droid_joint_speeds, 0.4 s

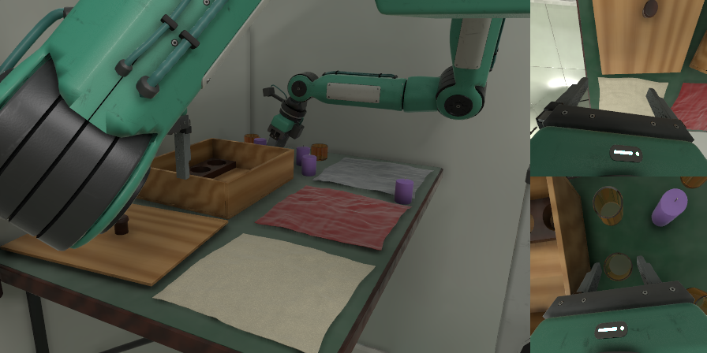R joints 6 29 -11 91 29 -66 2, 580 -368 37, 42 7 -90, 15 -99 -1, 67. L joints 17 41 -42 123 43 -103 53, 407 216 151, 0 0 -100, 0 -100 0, 110. Torso joints 785. Base. Camera -95 666 371, 53 -79 -31, -83 -56 1

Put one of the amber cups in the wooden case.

[0.00, 0.00, -0.01, 0.00, -0.02, -0.01, 0.01, 0.45, 0.00, 0.00, 0.00, 0.00, 0.00, 0.00, 0.00, 0.00, 0.000, 0.000, 0.000, 0.000]
